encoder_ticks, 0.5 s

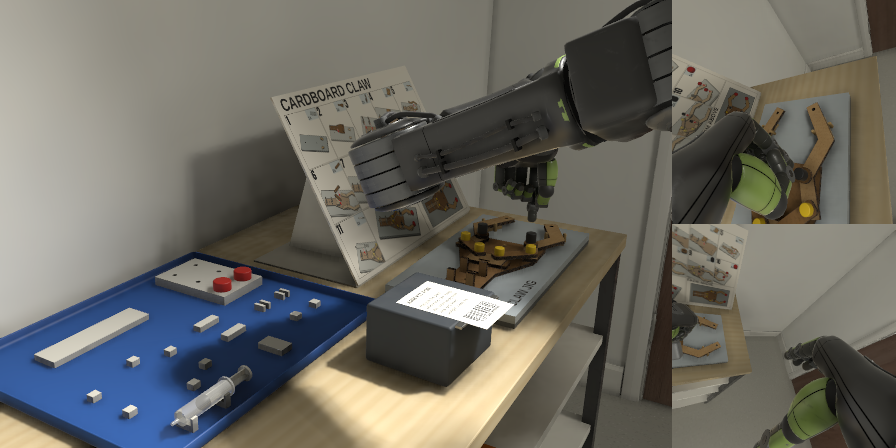R joints 115 46 -76 128 -93 100 -100, 380 -139 362, 0 0 -100, 100 0 0, 96, tips 15 -12 123, 21 106 124, 4 106 125, -13 107 122, -28 104 102. L joints 59 33 -70 109 38 -79 57, 489 67 84, -4 -2 -100, -97 24 4, 0, tips 25 -47 82, 17 -54 126, 6 -44 76, -10 -40 72, -23 -38 64. Torso joints 417. Base. Camera -465 675 450, 90 -28 -33, -29 -96 0
3361,2576,1187,3506,993,3180,915,96,15,-12,123,21,106,124,4,106,125,-13,107,122,-28,104,102,2719,2421,1256,3294,2483,1146,2691,0,25,-47,82,17,-54,126,6,-44,76,-10,-40,72,-23,-38,64,417,0,0,2048

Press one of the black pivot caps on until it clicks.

3362,2576,1187,3505,994,3181,915,96,15,-12,123,21,106,124,4,106,125,-13,107,122,-28,104,102,2687,2469,1242,3354,2395,1225,2725,0,22,-45,81,17,-48,125,6,-43,74,-10,-40,67,-22,-38,60,417,0,0,2048
